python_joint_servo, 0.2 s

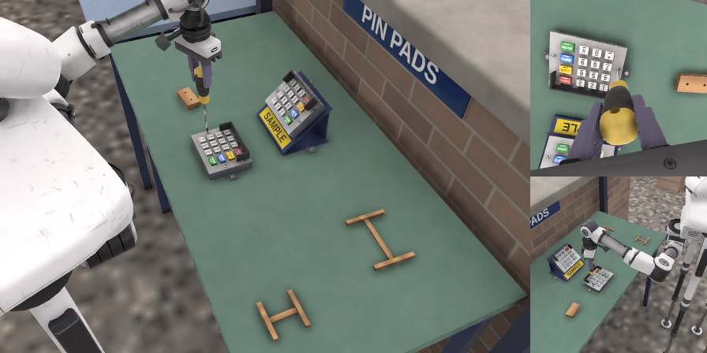R joints -81 103 72 96 -105 -105 156, 666 258 203, 1 0 -100, -9 100 0, 31. Torso joints 631. Base. Camera 99 -559 913, 47 49 -73, 73 -69 1
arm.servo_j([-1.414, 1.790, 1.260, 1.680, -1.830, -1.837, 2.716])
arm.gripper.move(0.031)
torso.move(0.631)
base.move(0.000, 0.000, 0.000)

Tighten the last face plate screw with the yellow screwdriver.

arm.servo_j([-1.429, 1.823, 1.283, 1.681, -1.858, -1.803, 2.309])
arm.gripper.move(0.021)
